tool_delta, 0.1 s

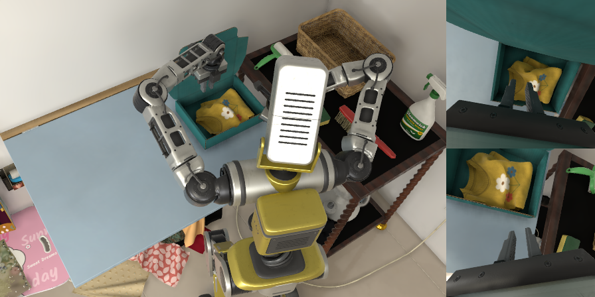R 241 1327 1058, -10 91 40, 50 -30 81, 21. L 30 1288 1140, -5 100 7, 84 0 55, 21. Base. Camera 1460, 6 82 56, 100 -7 0

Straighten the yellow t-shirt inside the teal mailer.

R500500500 L500497505499500500505 B500500500
